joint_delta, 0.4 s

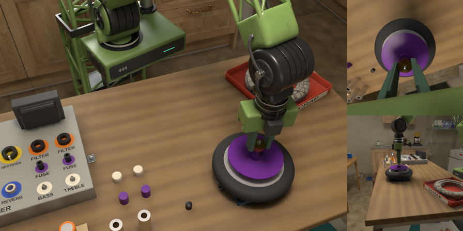R joints 4 31 105 0 44 21, 805 -46 116, 0 0 -100, 42 91 0, 29. Torso joints 567. Base. Camera 1106 -507 769, -55 40 -73, 58 81 0

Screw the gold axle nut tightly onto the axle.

R500500500499500886471 B500500500
